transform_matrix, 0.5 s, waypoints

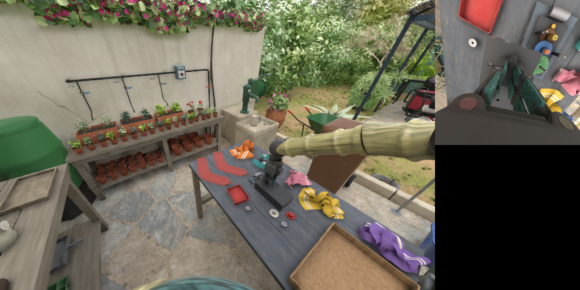R 746 176 177, 1 1 -100, 95 -30 0, 14. Base. Camera 120 54 810, 65 51 -56, 62 -78 0
matrix: 0.302 0.953 0.007 0.746 0.953 -0.303 0.005 0.176 0.007 0.005 -1.000 0.177; gripper: 0.014
base: 0.000 0.000 0.000

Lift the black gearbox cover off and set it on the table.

matrix: 0.301 0.954 0.000 0.625 0.954 -0.301 0.000 0.122 0.000 0.000 -1.000 0.118; gripper: 0.008
